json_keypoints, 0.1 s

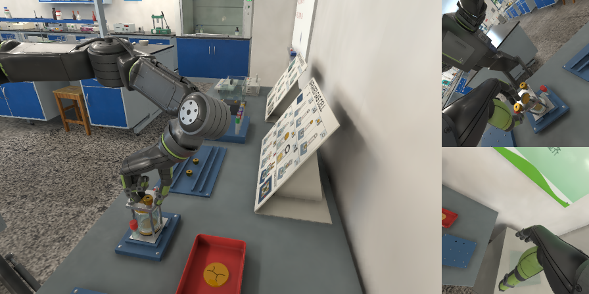R 502 -149 423, 0 0 -100, 100 0 0, 96, tips 15 -12 123, 21 106 124, 4 106 125, -13 107 122, -28 104 102. L 484 243 132, -7 -12 -99, 98 16 -9, 26, tips 14 -26 124, 24 -67 125, 6 -67 125, -10 -41 61, -22 -40 56. Base. Camera 787 -55 467, -38 79 -48, 90 44 1
{"right": {"points": [502.2, -148.7, 543.0, 443.8, -148.6, 423.2, 559.8, -148.7, 422.8], "thumb": [14.9, -12.0, 123.1], "index": [21.1, 105.6, 124.2], "middle": [3.9, 106.3, 125.3], "ring": [-12.5, 106.7, 121.6], "little": [-28.1, 104.4, 102.2]}, "left": {"points": [492.5, 257.8, 251.3, 506.6, 247.0, 130.4, 461.6, 239.7, 134.5], "thumb": [14.4, -26.0, 124.1], "index": [23.8, -66.9, 125.1], "middle": [5.8, -66.6, 124.9], "ring": [-9.9, -40.7, 61.3], "little": [-21.9, -39.8, 55.8]}, "base": [0.0, 0.0, 0.000]}

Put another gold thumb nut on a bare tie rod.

{"right": {"points": [502.3, -148.8, 543.1, 443.9, -148.6, 423.2, 559.9, -148.6, 422.9]}, "left": {"points": [490.8, 262.3, 267.7, 505.1, 251.8, 146.9, 460.4, 243.7, 150.9], "thumb": [14.4, -25.6, 123.7], "index": [23.8, -67.0, 125.0], "middle": [5.8, -67.2, 125.0], "ring": [-9.8, -40.6, 63.1], "little": [-21.8, -39.3, 57.3]}, "base": [0.0, -0.1, 0.000]}
